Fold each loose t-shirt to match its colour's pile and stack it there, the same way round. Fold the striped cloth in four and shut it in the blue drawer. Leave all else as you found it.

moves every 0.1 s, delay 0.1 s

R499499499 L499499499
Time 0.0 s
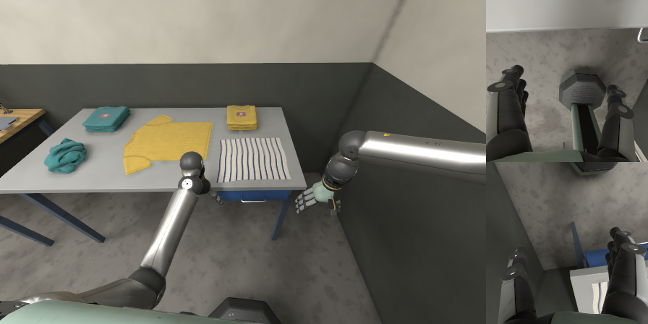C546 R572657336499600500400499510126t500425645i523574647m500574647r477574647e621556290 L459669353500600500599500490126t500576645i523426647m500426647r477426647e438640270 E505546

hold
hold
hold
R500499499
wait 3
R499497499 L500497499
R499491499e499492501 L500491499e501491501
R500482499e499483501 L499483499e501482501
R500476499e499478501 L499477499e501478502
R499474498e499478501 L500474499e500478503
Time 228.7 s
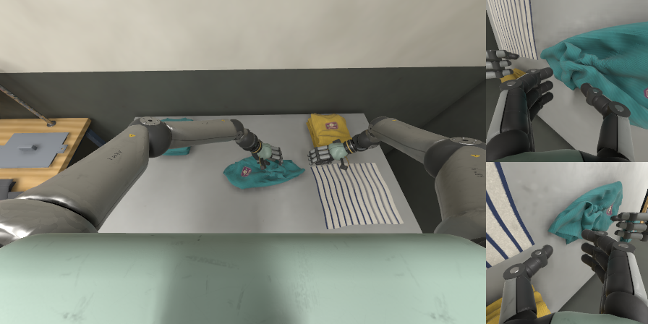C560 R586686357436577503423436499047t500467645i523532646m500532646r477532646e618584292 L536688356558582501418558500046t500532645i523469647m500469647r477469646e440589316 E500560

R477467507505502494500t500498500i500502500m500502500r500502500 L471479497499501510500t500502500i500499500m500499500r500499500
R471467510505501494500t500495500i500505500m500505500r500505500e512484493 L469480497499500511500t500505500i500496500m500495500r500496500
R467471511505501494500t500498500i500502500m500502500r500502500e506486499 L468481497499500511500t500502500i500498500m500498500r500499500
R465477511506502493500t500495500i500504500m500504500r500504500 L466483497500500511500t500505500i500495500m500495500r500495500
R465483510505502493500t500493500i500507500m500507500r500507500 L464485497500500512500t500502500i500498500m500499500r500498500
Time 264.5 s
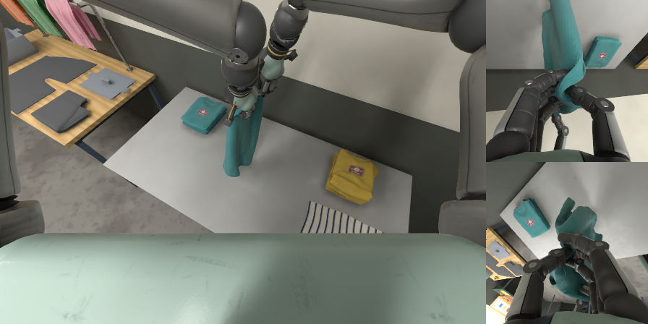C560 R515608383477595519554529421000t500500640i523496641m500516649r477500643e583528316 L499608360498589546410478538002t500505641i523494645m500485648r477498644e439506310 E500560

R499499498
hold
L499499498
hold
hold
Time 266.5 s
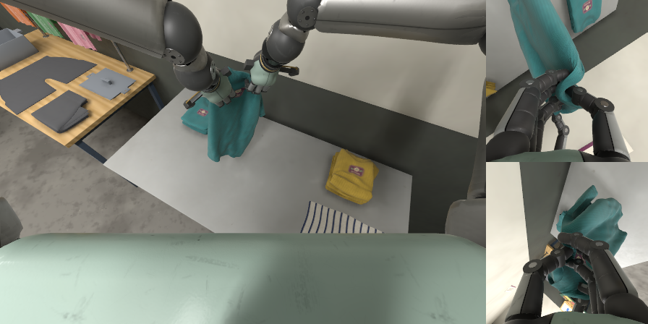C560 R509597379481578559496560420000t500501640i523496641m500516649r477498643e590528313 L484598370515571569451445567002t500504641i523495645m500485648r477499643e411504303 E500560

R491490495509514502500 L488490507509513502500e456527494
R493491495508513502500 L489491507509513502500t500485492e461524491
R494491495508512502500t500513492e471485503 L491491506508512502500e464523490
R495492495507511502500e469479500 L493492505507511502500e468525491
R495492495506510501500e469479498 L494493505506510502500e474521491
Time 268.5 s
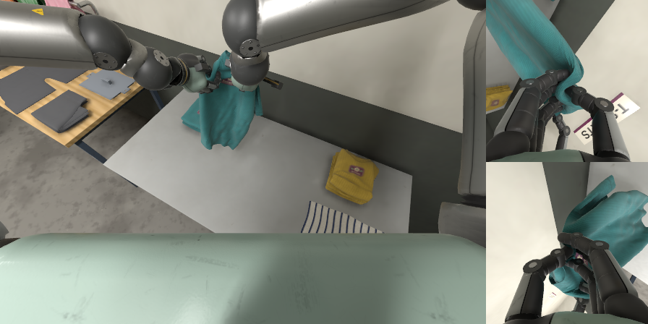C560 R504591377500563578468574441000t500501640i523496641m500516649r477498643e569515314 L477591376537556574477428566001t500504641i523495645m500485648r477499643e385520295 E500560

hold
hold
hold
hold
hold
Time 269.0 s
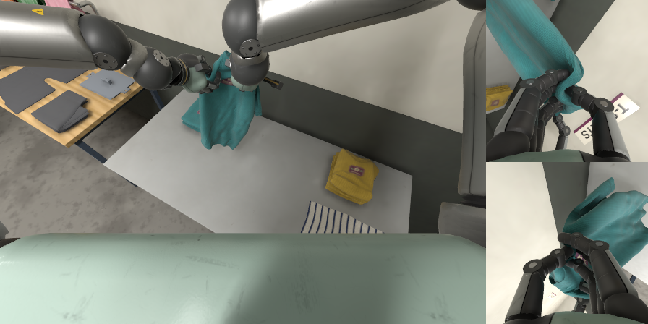C560 R504591377500563578468574441000t500501640i523496641m500516649r477498643e570515314 L477591376537556574477428566001t500504641i523495645m500485648r477499643e385520295 E500560

hold
hold
hold
hold
hold
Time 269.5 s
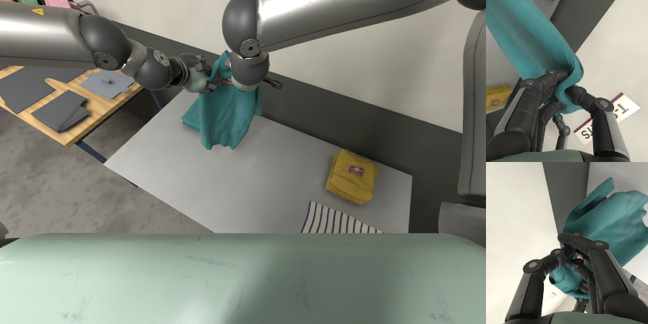C560 R504591377500563578468574441000t500501640i523496641m500516649r477498643e570515314 L477591376537556574477428566001t500504641i523495645m500485648r477499643e385520295 E500560

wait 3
R501502499
R501505499t500507497i500503502m500482493r500501500e495498500
R501506498t500494502i500511504m500491496r500509502e494495498
R501505498t500483504i500518504m500499497r500516503e495496498
R502504498t500478504i500520503m500503497r500519503
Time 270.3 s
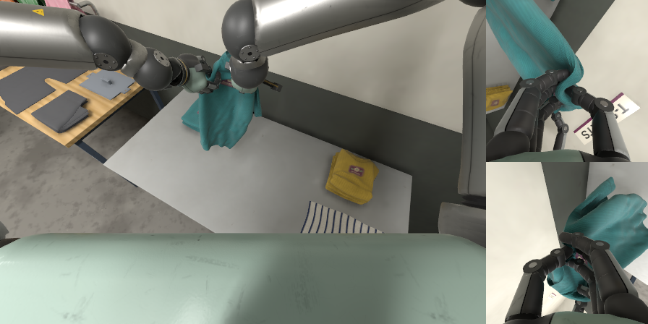C560 R503593377500563578468574441000t500498641i523502644m500516649r477503644e567513313 L477591376536556574477428566001t500504641i523495645m500485648r477499643e385520295 E500560

Rt500476503i500516502m500507498r500521503
Rt500486501m500507499r500516501
Rt500495500m500504500r500505500 Lr500503499
Rt500501500m500501501r500498500
hold
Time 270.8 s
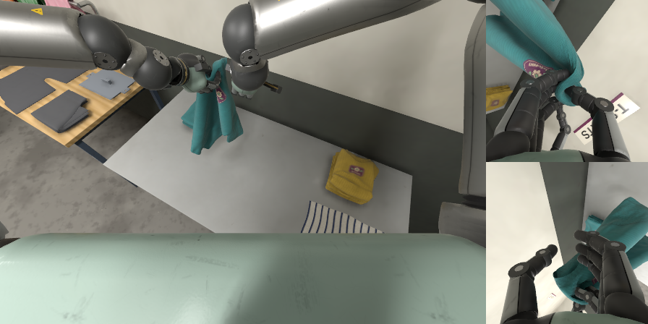C560 R504594377500563578468574441029t500475645i523520647m500522646r477524646e567513313 L477591376536556574477428566001t500504641i523495645m500485648r477500643e385520295 E500560

hold
Rm500499500
hold
hold
R502499499
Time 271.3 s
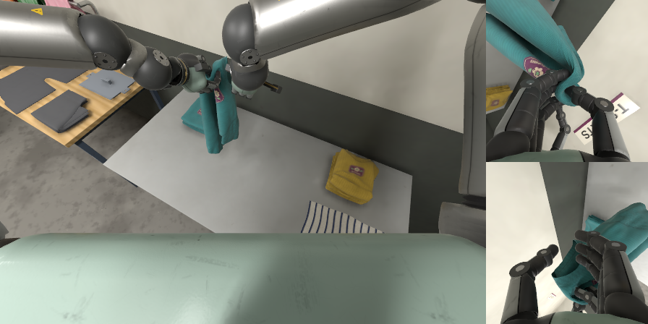C560 R504594377500563578468574441026t500477645i523521647m500521647r477521647e567513313 L477591376537556574477428566001t500504641i523495645m500485648r477500643e385520295 E500560

hold
hold
hold
hold
hold
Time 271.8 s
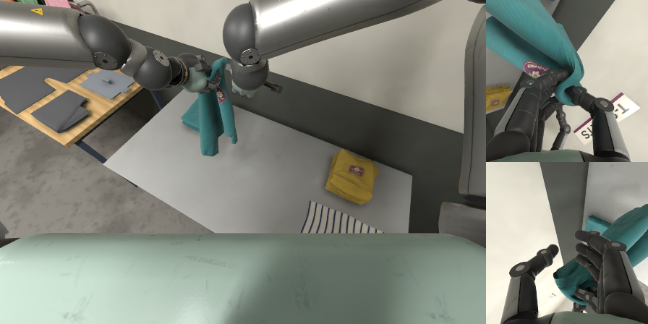C560 R504594377500563578468574441026t500477645i523521647m500521647r477521647e568513313 L477591376537556574477428566001t500504641i523495645m500485648r477500643e385520295 E500560

hold
hold
hold
hold
hold
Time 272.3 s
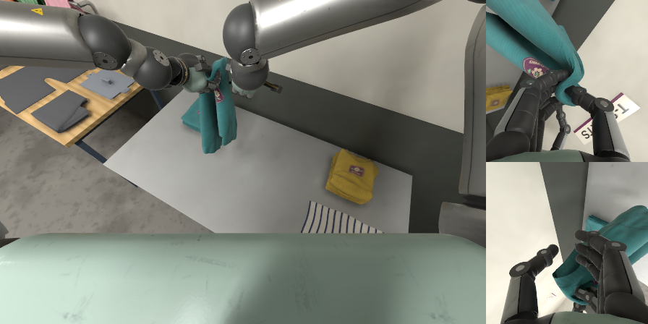C560 R504594377500563578468574441026t500477645i523521647m500521647r477521647e568513313 L477591376537556574477428566001t500504641i523495645m500485648r477500643e385520295 E500560

R506489491500499501500t500498500i500503500m500503500r500502500
R511479484499498503500i500502500m500501500r500501500
R515477482499498504500t500495500i500505500m500505500r500504500
R517484483498497504500t500499500i500501500m500501500r500501500
R518493487496496507500t500496500i500504500m500504500r500504500
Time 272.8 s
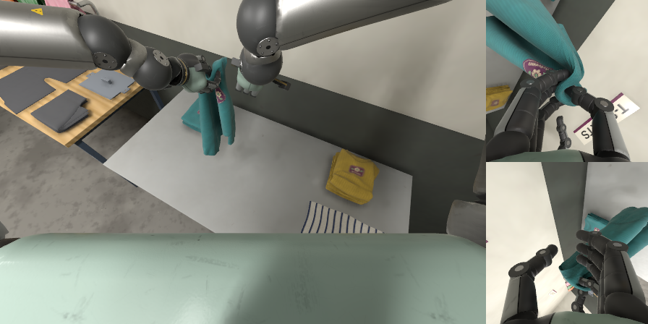C560 R508586371496563577467572439032t500474645i523524647m500524647r477524647e580509308 L477591376537556574477428566001t500504641i523495645m500485648r477500643e385520295 E500560

R520501492495494509500t500499500i500501500m500501500r500501500
R523508495494493511500t500496500i500504500m500504500r500505500
R526512496494492512500t500499500i500501500m500501500r500501500e563528480
R528516498494492512500t500496500i500504500m500504500r500504500e561534476
R528518500494492513500t500499500i500501500m500501500r500501500e557540473
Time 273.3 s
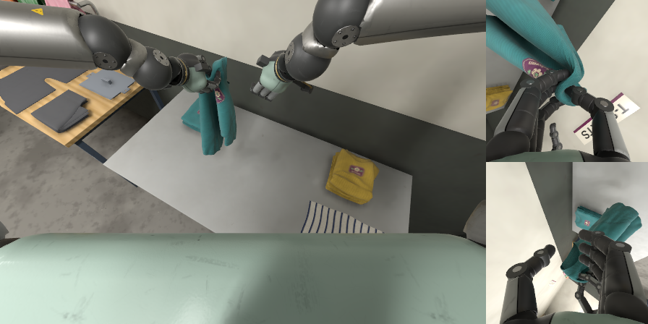C560 R519589368474568569463559428038t500471645i523527647m500527647r477527647e611521299 L477591376537556574477428566001t500504641i523495645m500485648r477500643e385521295 E500560

R525522501494491513500t500496500i500504500m500504500r500504500
R522524503494491513500t500499500i500501500m500501500r500501500
R516525504493491514500t500496500i500504500m500504500r500504500
R510523503493491514500t500493500i500506500m500506500r500506500
R505523502493491514500t500492500i500508500m500508500r500508500
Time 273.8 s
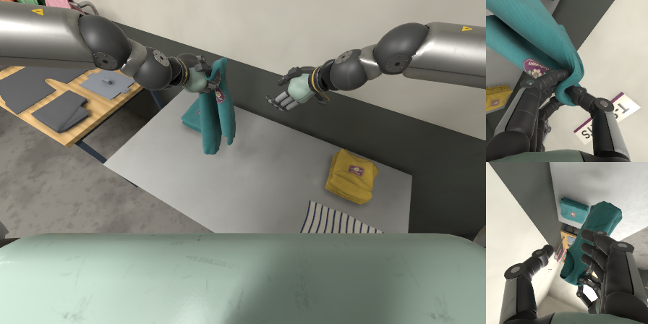C560 R530602370447566554463539416046t500468645i523531647m500531647r477531647e629540286 L477591376536556574477428566001t500504641i523495645m500485648r477500643e385521295 E500560

R502524501494491514500
R502525501494492514500i500503500
R501525501494492513500
R501525501494492512500
R500524501494492512500e492518510
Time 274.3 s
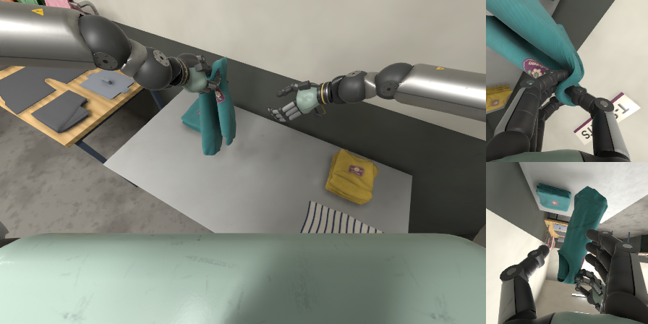C560 R531615371425555536470520407059t500461645i523538647m500538647r477538647e630552286 L477591376536556574477428566001t500504641i523495645m500485648r477500643e385520295 E500560

R499523501495493511500e490516514
R498523501495493511500
R497522501495494510500
R498520501496495509500
R498517501497495508500
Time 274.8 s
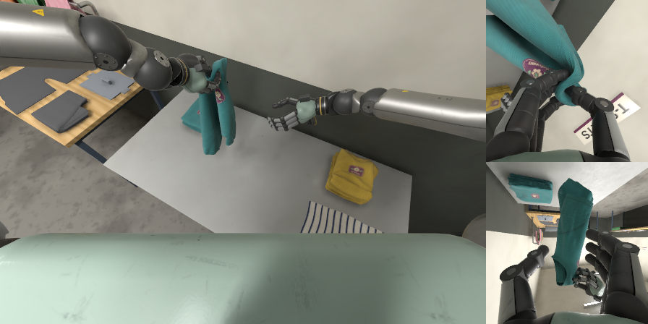C560 R530628371411541520480505402059t500461645i523538647m500538647r477538647e625562292 L477591376536556574477428566001t500504641i523495645m500485648r477500643e385521295 E500560

R497516501497496507500
R498509500498498504500
hold
hold
R499499498
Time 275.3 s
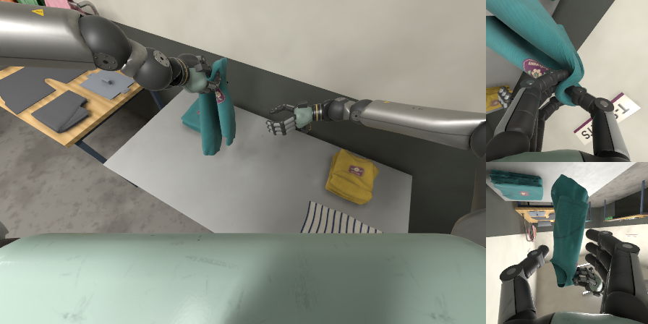C560 R529634372407534514485500401059t500461645i523538647m500538647r477538647e622567294 L477591376536556574477428566001t500504641i523495645m500485648r477500643e385521295 E500560

hold
hold
R499499500
R498499500
hold
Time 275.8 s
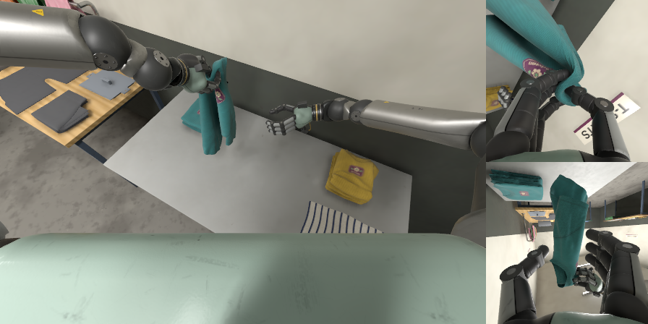C560 R529634372407534515485500401059t500461645i523538647m500538647r477538647e622568295 L477591376536556574477428566001t500504641i523495645m500485648r477500643e385521295 E500560

hold
hold
hold
hold
hold
hold
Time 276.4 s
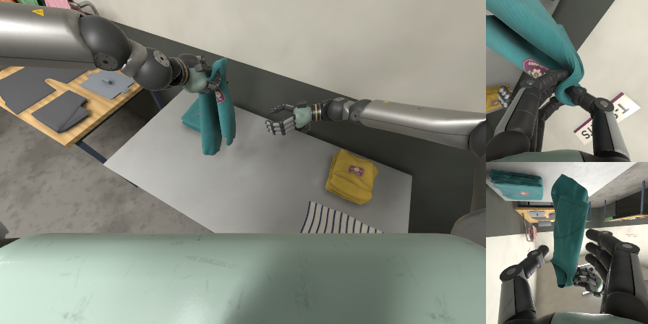C560 R529634372407534515485500401059t500461645i523538647m500538647r477538647e622568295 L477591376536556574477428566001t500504641i523495645m500485648r477500643e385521295 E500560

hold
hold
hold
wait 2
R500499498500499501500 L500499498500503500500
R500500497500498501500 L500499496500506500500
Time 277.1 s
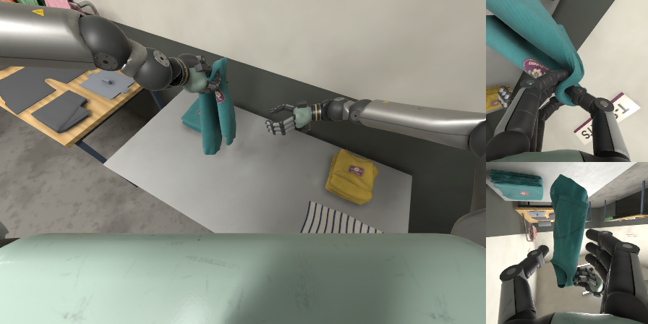C560 R529634372407534514485500401059t500461645i523538647m500538647r477538647e621568295 L477591376537556574478428566001t500504641i523495645m500485648r477500643e384521295 E500560

R499500497500498501500 L500499496500508500500
R499499496500498501500m500499500r500499500 L499499496500509500500
R499499496500497502500 L500499495500510500500
R500500496500497502500 L500499494500510500500e489514494
R500500496500497502500 L500499494500511500500e489518495
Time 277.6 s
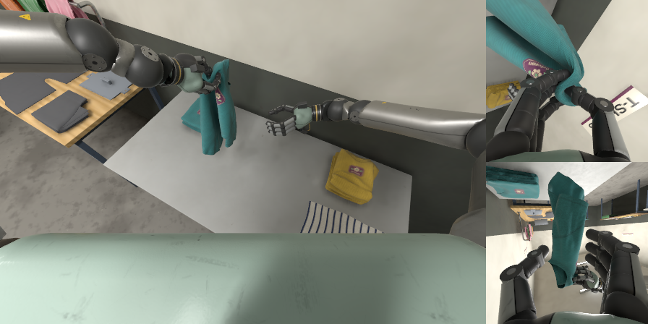C560 R529634371406531510489500401059t500461645i523538647m500538647r477538647e621569296 L478591374548557567489428569001t500504641i523495645m500485648r477500643e378526291 E500560

R500500496500497502500 L501499495500512500500
R500500496500496502500 L501499495501513500500
R500501495500496502500 L500499494501513500500
R500500495500496502500 L501499494500513500500t500485492
R500499495500496503500 L501499494500514500500
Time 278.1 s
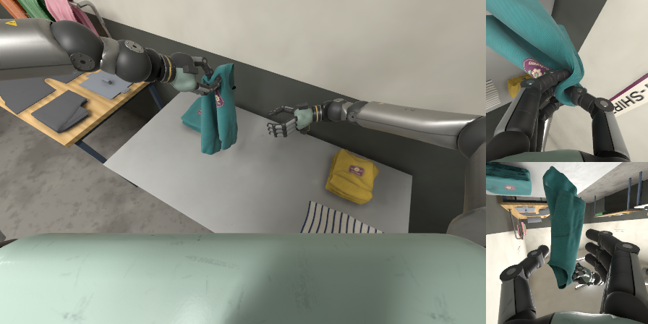C560 R529634369404528504496499400059t500461645i523538647m500537647r477537647e619571297 L478591372562557554505428569001t500504641i523495645m500485648r477501643e374530288 E500560

R500500495500496503500 L501499494500515499500
R500501495500496502500t500501500i500499500 L501499494500515500500
R500500495500496502500 L502498494500514500500i500509496
R500500495500496503500 L502499494500514500500
R500500495500497503500 L502499494500514500500
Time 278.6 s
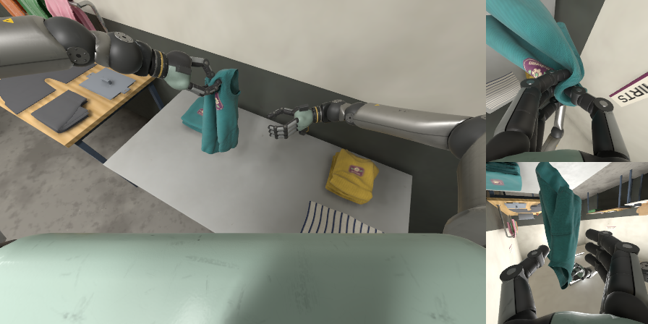C560 R529634367403523496504499400058t500461645i523537647m500537647r477537647e617573298 L479591369574557535523428566001t500503641i523496645m500485648r477500643e374532288 E500560

R500500496500497502500r500499500 L502499495500514500500m500520492
R500500496500496502500 L501499495500514500500e508496509
R500500495500496503500 L501499495500513500500
R500500495500497503500 L502499495500512500500t500485492
R500500495500497502500 L502499494500512500500
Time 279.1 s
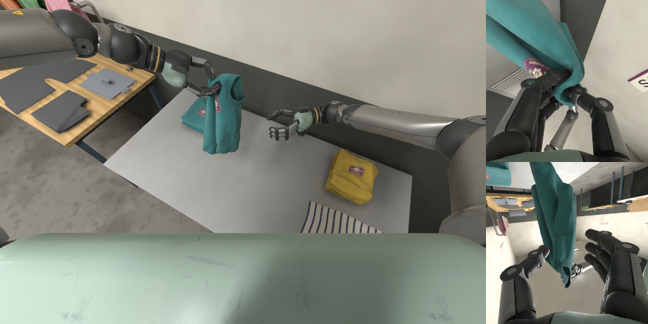C560 R529635365402518489511499401058t500462645i523537647m500537647r477537647e615576299 L480591366581557515539429558001t500503641i523496645m500485648r477500643e377531292 E500560

R500500496501497502500m500499500 L502499495500512500500r500503499
R500500496500497502500 L501499495500511500500
R500500496500497502500 L501499496500510500500m500521492
R500499496500497501500 L501499496500509500500i500509496
R499499496500497501500 L501499496500508500500
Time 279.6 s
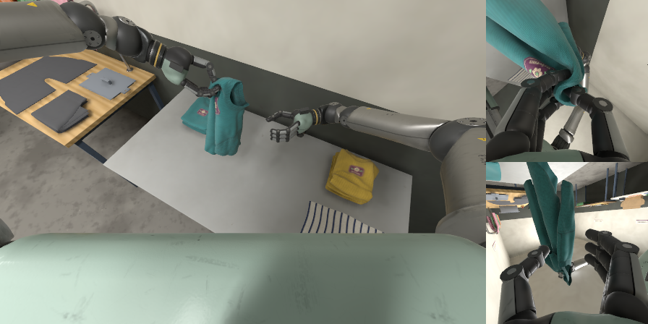C560 R529636363402515484516500401058t500462645i523537647m500537647r477537647e612578300 L481591364582557498551429549001t500502641i523496645m500484649r477501643e382529296 E500560

R500499497 L501499496500507500500
R500499498500499501500
R500499498
hold
hold
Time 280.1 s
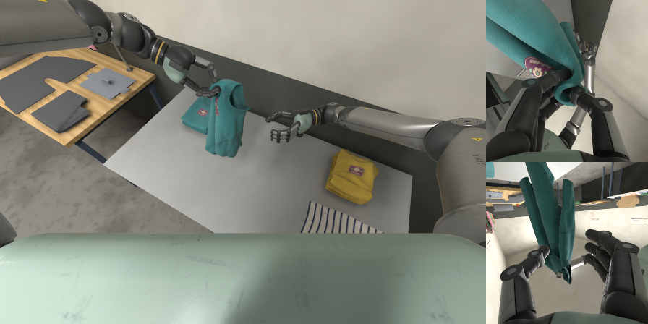C560 R529636362403514481519500402058t500462645i523537647m500537647r477537647e612578301 L482591363582557491554429545001t500502641i523497645m500484649r477501643e384529298 E500560

hold
hold
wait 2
R500499498
hold
hold
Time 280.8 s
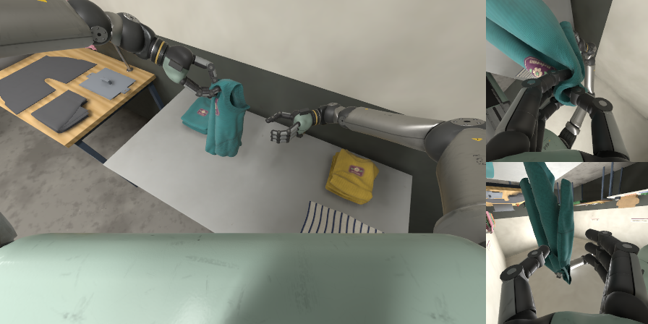C560 R529636362403514481519500402058t500462645i523537647m500537647r477537647e612578301 L482591363582557491554429545001t500502641i523497645m500484649r477501643e384529298 E500560

hold
R493498498500498500500t500502500i500498500m500498500r500498500
R486497498500497501500t500504499m500498499
R479497498500495502500t500501500
R476497498500494502500t500502500m500498500r500498500
R474497497500494502500t500506499i500497499m500497500r500496499
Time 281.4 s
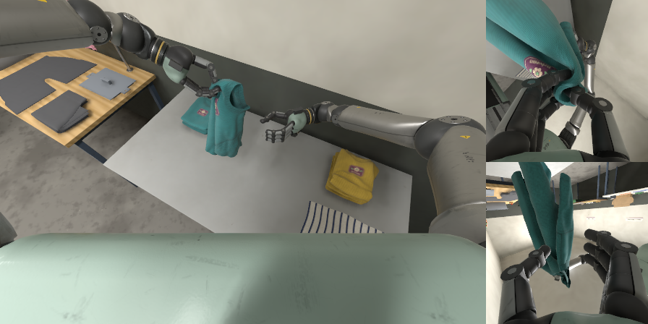C560 R521635362404511475526500403053t500464645i523535647m500535646r477535647e606580305 L482591363582557491554429545001t500502641i523497645m500484649r477501643e384529298 E500560

R473496497499494502500t500503500i500497500r500497500
R474496497499494502500t500503500i500498500r500498500
R476497497500494502500t500505500i500496500m500497500r500497500
R479497497500495501500t500500501i500499500m500500501r500499500
R483497497500496501500t500499500i500499500m500499500
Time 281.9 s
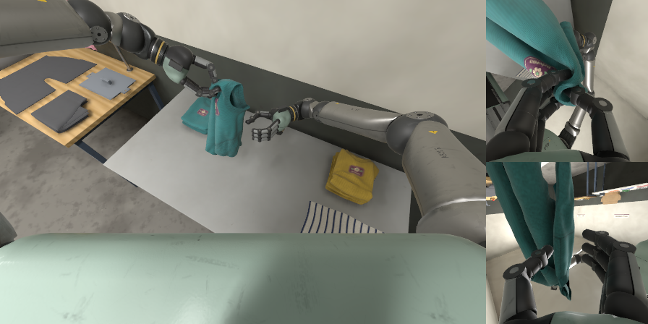C560 R508633361407508464536500407045t500469645i523531647m500531647r477531647e595582310 L482591363582557491554429545001t500502641i523497645m500484649r477501643e384529298 E500560

R491498498
hold
R501499499500500500500
R501499498
hold
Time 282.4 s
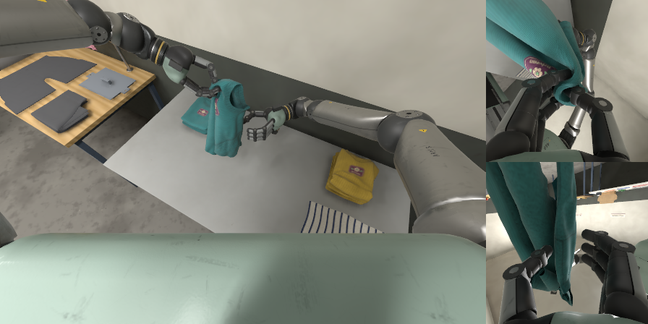C560 R505633361408507462538500408046t500467645i523531647m500531647r477531647e592583311 L482591363582557491554429545001t500502641i523497645m500484649r477501643e384529298 E500560

hold
hold
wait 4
R495499497
R490499495
R486499494t500501500i500499500r500499500
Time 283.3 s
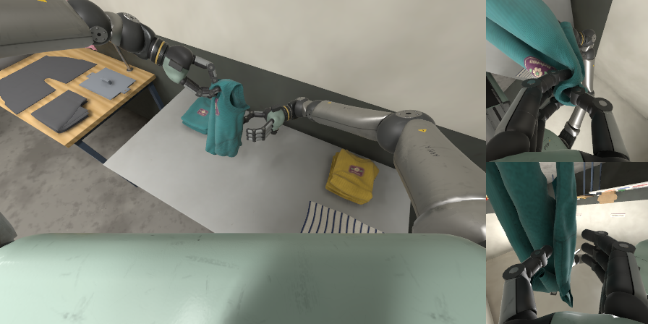C560 R503633360408507462538500408046t500467645i523531647m500531647r477531647e592583311 L482591363582557491554429545001t500502641i523497645m500484649r477501643e384529298 E500560

R484499493m500499500
R483498493t500503500i500498500m500498500r500498500
R484499494t500501500i500499500m500499500r500499500
R485499494
R488499494
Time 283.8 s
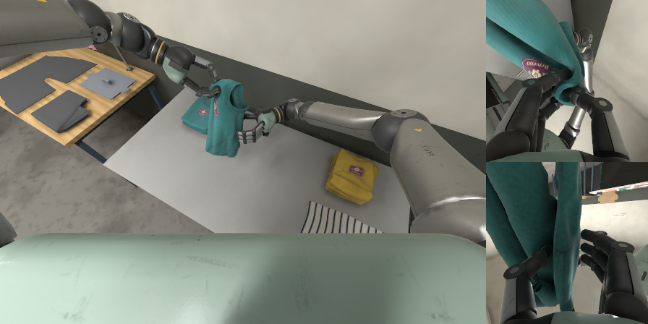C560 R494633357408507462538500408044t500469645i523530647m500530647r477530647e589583312 L482591363582557491554429545001t500502641i523497645m500484649r477501643e384529298 E500560

R494499496
hold
hold
hold
hold
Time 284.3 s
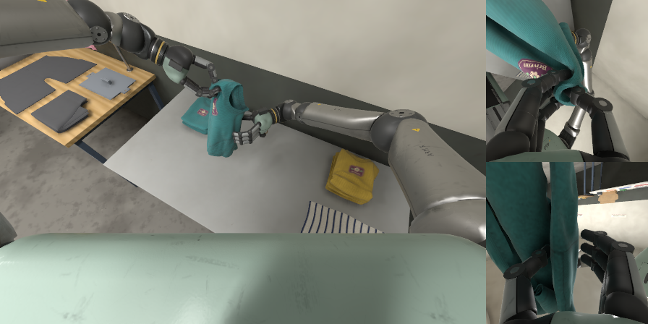C560 R493633357408507462538500407044t500469645i523530647m500530647r477530647e589583312 L482591363582557491554429545001t500502641i523497645m500484649r477501643e384529298 E500560

hold
R501498498
hold
R501499499
hold
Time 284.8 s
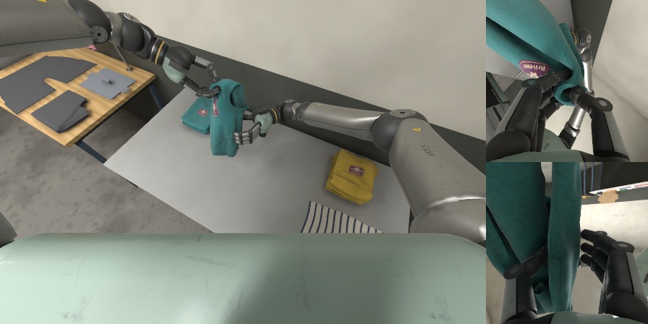C560 R493633357408507462538500407044t500469645i523530647m500530647r477530647e589583312 L482591363582557491554429545001t500502641i523497645m500484649r477501643e384529298 E500560

R501499498
hold
hold
hold
hold
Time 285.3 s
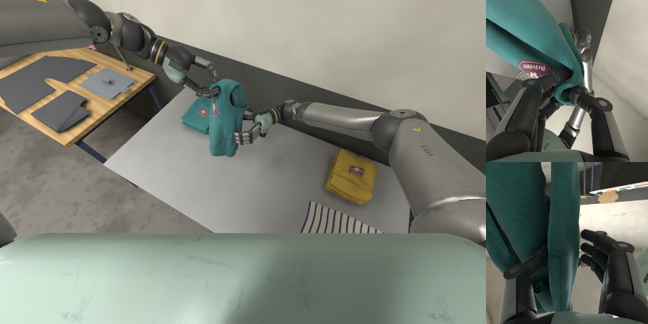C560 R493633357408507462538500407044t500469645i523530647m500530647r477530647e589583312 L482591363582557491554429545001t500502641i523497645m500484649r477501643e384529298 E500560

hold
hold
hold
hold
hold
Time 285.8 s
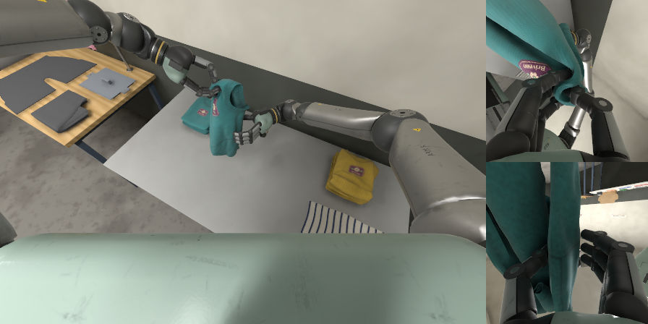C560 R493633357408507462538500407044t500469645i523530647m500530647r477530647e589583312 L482591363582557491554429545001t500502641i523497645m500484649r477501643e384529298 E500560

hold
hold
hold
hold
hold
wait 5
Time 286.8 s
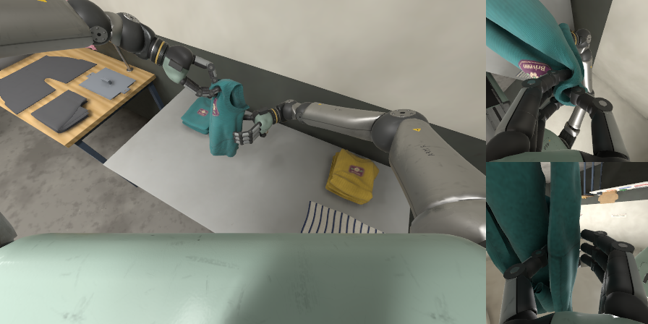C560 R493633357408507462538500407043t500469645i523530647m500530647r477529647e589583312 L482591363582557491554429545001t500502641i523497645m500484649r477501643e384529298 E500560

Rt500501500i500499500m500499500r500498500
Rt500505500i500495500m500495500r500495500
Rr500495500
Rt500505500i500495500m500495500r500496500
Rt500507498i500497499m500497499r500496499
Rt500514496i500493498m500493498r500492498
Rt500519493i500490497m500490497r500489497
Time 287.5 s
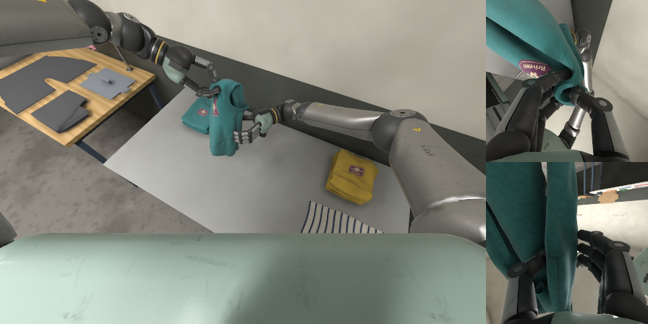C560 R493633357408507462538500407027t500478643i523523646m500523646r477522646e589583312 L482591363582557491554429545001t500502641i523497645m500484649r477501643e384529298 E500560

Rt500520492i500489497m500489497r500489497
Rt500515494i500490498m500490498r500490498
Rt500510497i500492499m500492499r500492499
Rt500507499i500493499m500493499r500494499
Rt500507498i500494499m500492498r500495499
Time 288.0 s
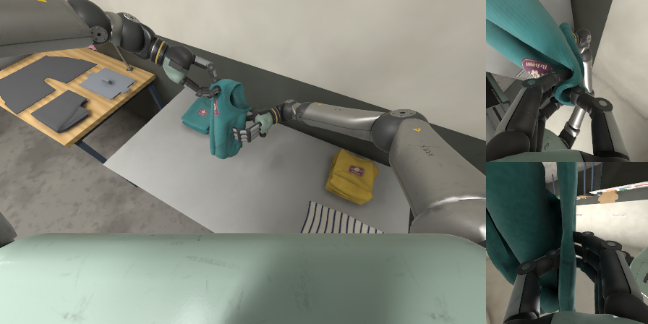C560 R493633357408507462538500407000t500496638i523509643m500513644r477508643e589583312 L482591363582557491554429545001t500502641i523498645m500484649r477501643e384529298 E500560

Rt500507497i500495499m500490497r500495499
Rt500508497i500496500m500489497r500495499
hold
Rt500509497i500497500m500488497r500497500
Rt500509496m500487496r500497500
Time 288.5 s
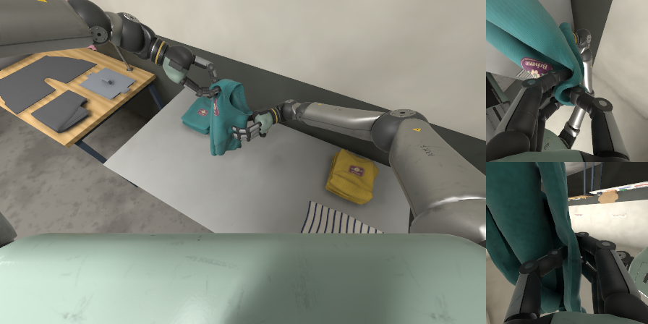C560 R493633357408507462538500407000t500498639i523503642m500514646r477502642e589583312 L482591363582557491554429545001t500502641i523498645m500484649r477501643e384529298 E500560

Rt500510495i500497499m500486495 Lr500503498
Ri500497499m500484494r500497499
Rt500510495r500497499
Ri500498500
hold
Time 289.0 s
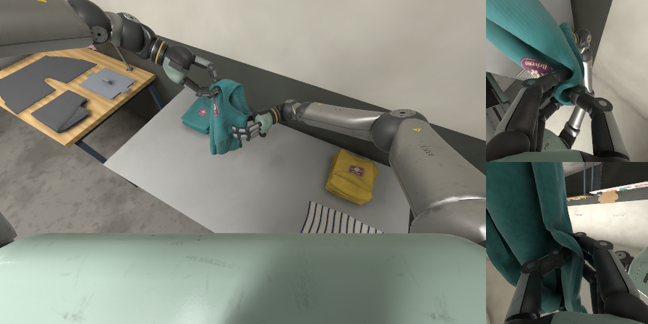C560 R493633357408507462538500407000t500499639i523500642m500514647r477500642e589583312 L482591363582557491554429545001t500502641i523498645m500484649r477501643e384529298 E500560

Rt500510494m500483494
Rt500511494i500498500r500498500
hold
Rm500482493
Rt500511494r500497499
Ri500499499m500481493
hold
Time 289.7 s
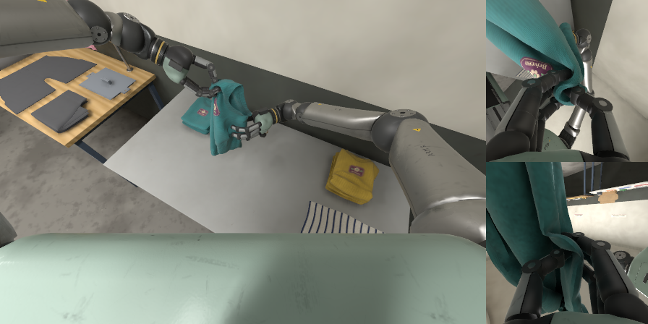C560 R493633357408507462538500407000t500500639i523498642m500515648r477498642e589583312 L482591363582557491554429545001t500502641i523498645m500484649r477501643e384529298 E500560

R504497500501500499500t500511494i500499500 L500499498501498500500
R507495500503501497500i500499500r500498499 L498499498501495501500
R509493501505502496500m500480493 L497498497500493502500
R509491501505503496500t500512493r500498499 L497497497500492502500
R510491502505503495500r500498499 L497498498501491502500
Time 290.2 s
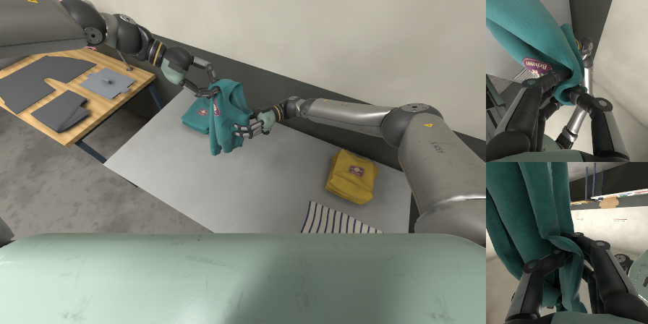C560 R496631358407514465535504407000t500501640i523497642m500515649r477497642e594577312 L480591363581559500551430549001t500502641i523498645m500484649r477501642e381529294 E500560

R511491503506503495500i500499500 L497499498501490503500
R511490503506503495500m500479492 L496499498500490503500
R511490503506503494500i500498500r500498500 L496498498500490503500
R511489503507503494500 L496498498500488503500e495495492
R511488503507503494500t500512493 L495498497501488503500t500485491
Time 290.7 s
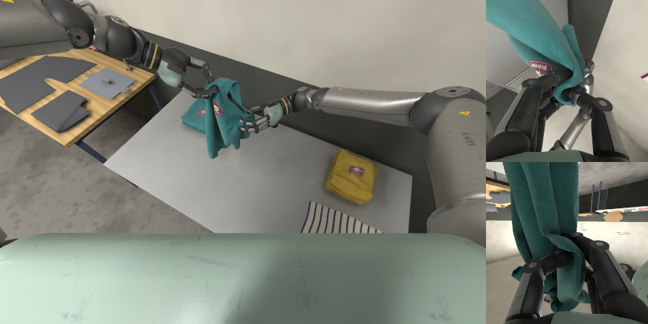C560 R502626360408527473531511405000t500501640i523496642m500515649r477495642e602566311 L478591363576563516544432559001t500502641i523498645m500484649r477501642e376527289 E500560

R511487504508503493500i500499499 L495498497501488503500
R511486504508504493500m500478491 L495498497500487503500e494505494
R510487505508504493500 L494498497500487504500e495505495
R509486505508504493500t500512493 L493499498500487504500
R508485506508504493500e504474497 L494498498501487504500
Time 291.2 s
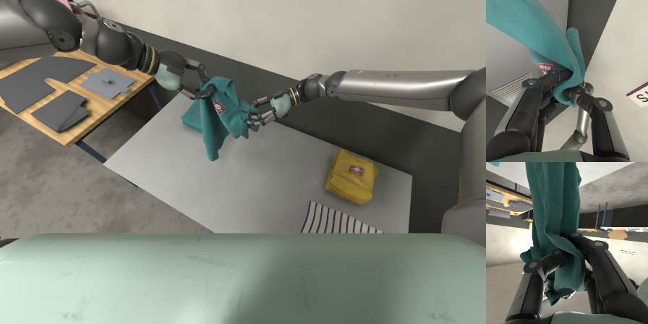C560 R507620364411542485526521406000t500502640i523495641m500515649r477494642e608552308 L474590363566567533533434567001t500502641i523498645m500484649r477502642e373528285 E500560

R508485506508504492500 L494499497501486504500
R508485506509504491500r500499499 L494499497501485504500
R507485506510505491500i500499500 L494499497500485504500
R506484506511505490500 L494499497500485504500
R505484506511505490500r500499500e502482494 L494499497500484504500
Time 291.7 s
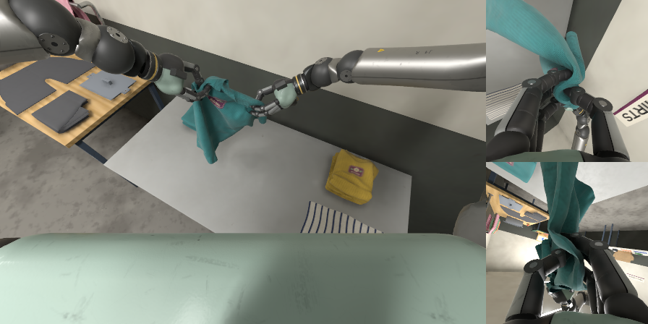C560 R511613368418558502522534409000t500502640i523495641m500515649r477494641e611538305 L470591363550571550518435574000t500502641i523498645m500484649r477502642e373525284 E500560

R505484506511505490500e503484493 L494499497500484504500
R505483506511506490500 L494499496501485505500
R503482507511506490500 L493498497501485505500
R503484506511505490500e497485497 L493499497500485504500e518482510
R502485506510505491500t500512493e498491498 L493499497500486504500e519482510
